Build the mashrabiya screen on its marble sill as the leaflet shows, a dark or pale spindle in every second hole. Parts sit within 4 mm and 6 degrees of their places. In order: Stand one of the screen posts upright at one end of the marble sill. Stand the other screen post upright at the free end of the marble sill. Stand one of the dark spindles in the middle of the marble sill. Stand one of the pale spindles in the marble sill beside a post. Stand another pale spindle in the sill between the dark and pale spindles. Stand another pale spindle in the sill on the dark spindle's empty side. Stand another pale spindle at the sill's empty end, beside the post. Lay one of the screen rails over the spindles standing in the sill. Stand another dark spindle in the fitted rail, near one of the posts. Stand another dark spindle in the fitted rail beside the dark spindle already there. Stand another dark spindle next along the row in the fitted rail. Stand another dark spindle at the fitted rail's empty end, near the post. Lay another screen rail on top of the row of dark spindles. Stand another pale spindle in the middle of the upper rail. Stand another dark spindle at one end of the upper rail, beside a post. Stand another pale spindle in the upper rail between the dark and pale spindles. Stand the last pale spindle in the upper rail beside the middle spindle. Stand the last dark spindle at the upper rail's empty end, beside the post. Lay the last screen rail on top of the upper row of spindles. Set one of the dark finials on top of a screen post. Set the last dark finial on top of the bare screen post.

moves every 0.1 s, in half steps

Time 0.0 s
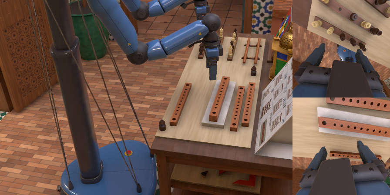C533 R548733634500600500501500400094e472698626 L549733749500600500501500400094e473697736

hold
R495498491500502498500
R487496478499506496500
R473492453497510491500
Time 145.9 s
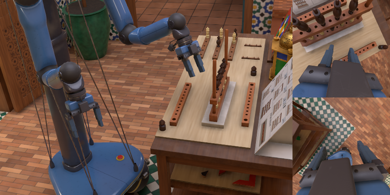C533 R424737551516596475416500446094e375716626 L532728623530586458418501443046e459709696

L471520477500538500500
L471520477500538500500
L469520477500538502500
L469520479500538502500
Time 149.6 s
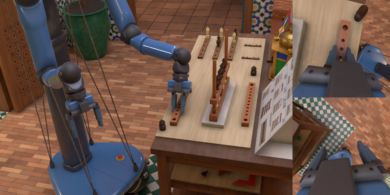C533 R424737551516596475416500446094e375716626 L509759602486586452404501529028e462706688

hold
hold
L500482502
L500460500
L504430499496502497500
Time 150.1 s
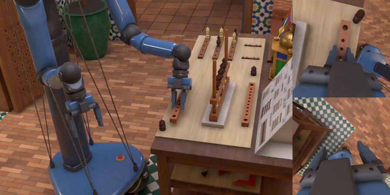C533 R424737551516596475416500446094e375716626 L509753602486586452404501529028e462706688

L509410497489502492500
L515416496480500487500
L519432495473500481500
L527434496469500479500
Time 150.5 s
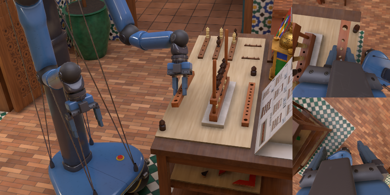C533 R424737551516596475416500446094e375716626 L513736601496578438405517528028e460707691

L533426495471500477500
L537414496475502478500
L543402497479502480500
L545396499488500488500
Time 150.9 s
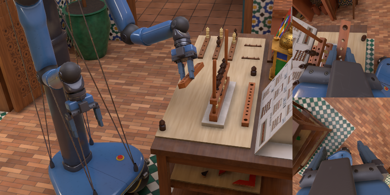C533 R424737551516596475416500446094e375716626 L521716601506566425410536524028e461708694

L544398501499500496500
L542400503510502504500
L540404504519502511500
L534416503525500518500
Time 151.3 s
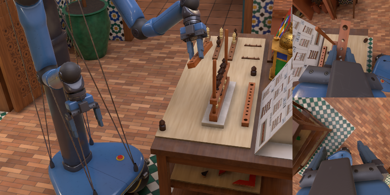C533 R424737551516596475416500446094e375716626 L531694601502573431408529528028e475698685

L528432504529500523500
L523446506529502523500
L526458502527502522500
L550478492522500518500
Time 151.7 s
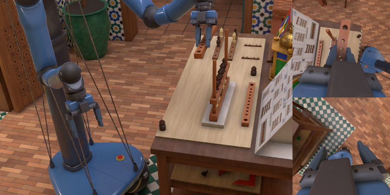C533 R424737551516596475416500446094e375716626 L537684601488584448406506532028e490681674

L572494483516500513500
L566504482
L545508487
L521506493500498498500
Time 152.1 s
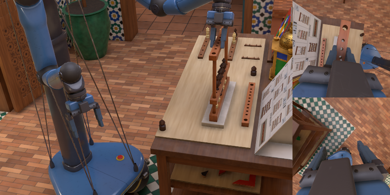C533 R424737551516596475416500446094e375716626 L549685598484586452405500532028e499666670

hold
hold
hold
hold
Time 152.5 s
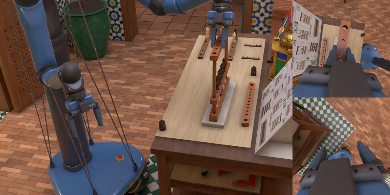C533 R424737551516596475416500446094e375716626 L549685598484587452405501532028e499665670

hold
L502508500
L502514502
L500516502
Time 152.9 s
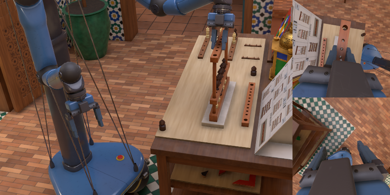C533 R424737551516596475416500446094e375716626 L550687598484587452405500532028e499666670

L500514502
L500516500
L500518500
L498512500
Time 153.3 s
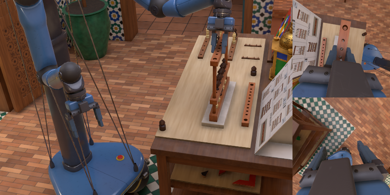C533 R424737551516596475416500446094e375716626 L550691598484587452405500532028e498667671

hold
hold
L500498502
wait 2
L500516500
